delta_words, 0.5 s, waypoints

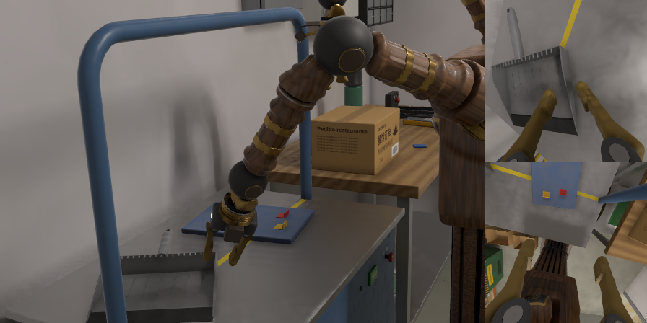R 217 207 1481, 0 100 0, 50 0 87, 100. L -70 496 1115, -30 87 39, 95 28 12, 36. Camera 581, -1 26 97, 100 5 0

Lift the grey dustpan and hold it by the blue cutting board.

R right 0 tipaway 0 L left 14 down 57 away 23 tipaway 0
